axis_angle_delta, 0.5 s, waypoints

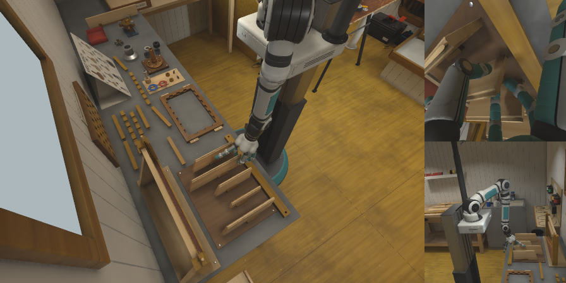R 348 238 72, 31 0 -95, 0 100 -1, 29, tips 0 -22 147, 110 -36 132, 14 19 146, -12 18 147, -110 -36 132. Base. Camera 688 614 993, -25 -48 -84, -86 51 -3

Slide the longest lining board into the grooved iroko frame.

position: 0.0 0.0 -0.2; rotation: 0.85 -0.37 0.38 0.1; gripper: 1.0; thumb: 0.0 1.1 0.0; index: 0.3 -0.1 -0.3; middle: -0.5 -0.8 0.0; ring: 0.6 -0.9 0.0; little: -0.3 -0.1 -0.3
base: 0.0 0.0 0.0
